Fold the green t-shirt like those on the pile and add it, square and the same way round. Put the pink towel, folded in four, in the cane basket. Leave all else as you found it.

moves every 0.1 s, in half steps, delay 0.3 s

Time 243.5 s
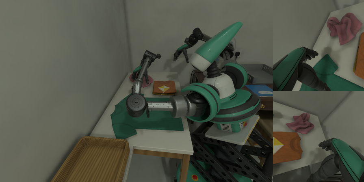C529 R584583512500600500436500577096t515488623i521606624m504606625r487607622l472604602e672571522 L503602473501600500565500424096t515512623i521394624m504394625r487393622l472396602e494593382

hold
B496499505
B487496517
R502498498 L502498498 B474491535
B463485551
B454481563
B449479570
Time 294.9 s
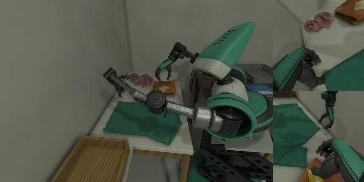C529 R542598466500600500400500497041t515519624i521575625m504575625r488576622l472578609e620588521 L464619459500600500484500401042t515482624i521425625m504425625r488425622l472422610e519593385

L500498496
L496498480
L491500459
L484500429
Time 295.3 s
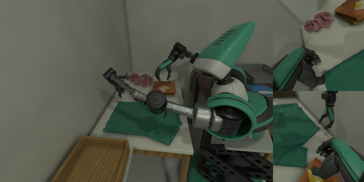C529 R541598466500600500400500497041t515519624i521575625m504575625r488576622l472578609e620588521 L464619460500600500484500401042t515482624i521425625m504425625r488425622l472422610e519593385

L480500412500502500500
L476498400
L476498400
L478498400
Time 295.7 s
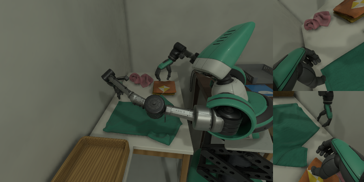C529 R541598466500600500400500497041t515519624i521575625m504575625r488576622l472578609e620588521 L462620452500600500484500401042t515482624i521425625m504425625r488425622l472422610e515596377

L479498404e495506436
L479500408e495500442
L480498412
L482500415498502500500
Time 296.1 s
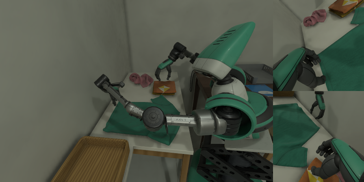C529 R541598466500600500400500497041t515519624i521575625m504575625r488576622l472578609e620588521 L458619432500600501483500401042t515482624i521425625m504425625r488425622l472422610e512600362

L482500417
L485504421
L485506423
L485514427
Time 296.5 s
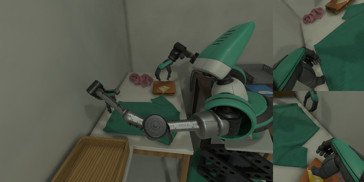C529 R541598466500600500400500497041t515519624i521575625m504575625r488576622l472578609e620588521 L454619414500600500482500402042t515482624i521425625m504425625r488425622l472422610e512601351

L486520431
L487524441
L490524449
L494520462
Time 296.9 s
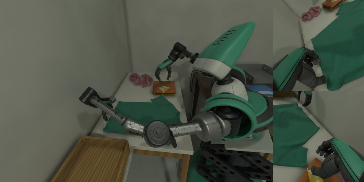C529 R541598466500600500400500497041t515519624i521575625m504575625r488576622l472578609e620588521 L451621398500600500482500402042t515482624i521425625m504425625r488425622l472422610e513602343

L495516472
L496508486
hold
hold
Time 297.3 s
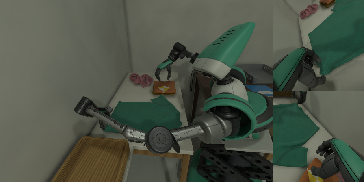C529 R541598466500600500400500497041t515519624i521575625m504575625r488576622l472578609e620588521 L449626387500600500482500402042t515482624i521425625m504425625r488425622l472422610e515604338

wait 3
R500500496498500500500
R499500490496498500500
R495500478492498501500
R494500464486496502500e496496498
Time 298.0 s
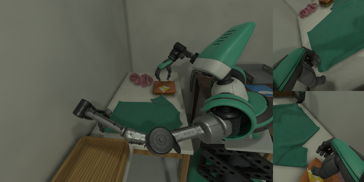C529 R541598466500600500400500497041t515519624i521575625m504575625r488576622l472578609e620588521 L448627386500600500482500402042t515482624i521425625m504425625r488425622l472422610e515604337

R492502451480496502500e494494497
R493500440474494501500e494494497
R492498428468494502500e490500497
R493496418462492500500e487498495
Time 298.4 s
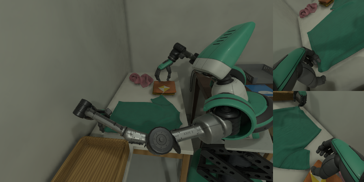C529 R541598462500600495400500496041t515519624i521575625m504575625r488576622l472578609e619588520 L448627386500600500482500402042t515482624i521425625m504425625r488425622l472422610e515604337

R495494408457492497500e483498494
R498486400451494496500e485494494
R504480393445496492500e483494492
R509474390440496487500e481496492
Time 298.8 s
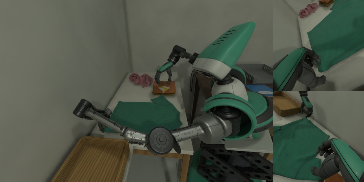C529 R539598447500597474400498491041t515519624i521575625m504575625r488576622l472578609e616587519 L449627386500600500482500402042t515482624i521425625m504425625r488425622l472422610e515604337

R511468390435496481500e479496490
R512460392431498478500e477496489
R512448396426500472500e476492487
R511444404421504465500e476494487
